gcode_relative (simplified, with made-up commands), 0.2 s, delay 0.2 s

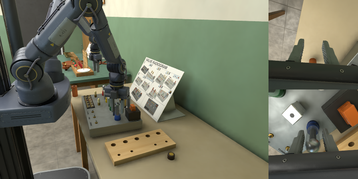R 408 -149 102, 0 0 -100, 87 -49 0, 38. L 334 416 159, -1 0 -100, 40 -92 0, 39. Base. Camera 292 -1012 538, 21 91 -35, 97 -22 1

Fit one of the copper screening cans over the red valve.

T1 G91 G1 X-1.1 Y0.4 Z39.4
T2 G91 G1 X-53.1 Y-27.4 Z-16.3 A-2.5 B4.2 C5.0 S57.8
